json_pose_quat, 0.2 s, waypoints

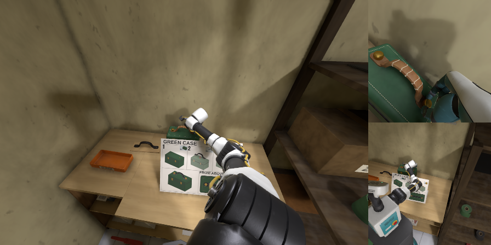R 410 -714 945, -1 0 -100, 61 -79 -1, 4, tips 15 33 124, 15 61 125, 7 43 67, -10 40 59, -21 40 54. Base. Head -54 37. Camera 41 -78 1568, 47 -65 -60, -81 -58 0
{"arm": {"position": [0.410, -0.714, 0.945], "rotation": [0.003, -0.947, -0.323, 0.005], "gripper": 0.004, "thumb": [0.015, 0.033, 0.124], "index": [0.015, 0.061, 0.125], "middle": [0.007, 0.043, 0.067], "ring": [-0.010, 0.040, 0.059], "little": [-0.021, 0.040, 0.054]}, "base": [0.000, 0.000, 0.000], "head": [-0.951, 0.641]}

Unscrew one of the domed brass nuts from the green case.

{"arm": {"position": [0.409, -0.715, 0.946], "rotation": [0.000, -0.878, -0.478, -0.001], "gripper": 0.000, "thumb": [0.016, 0.047, 0.119], "index": [0.018, 0.045, 0.120], "middle": [0.007, 0.043, 0.065], "ring": [-0.010, 0.041, 0.058], "little": [-0.021, 0.041, 0.052]}}
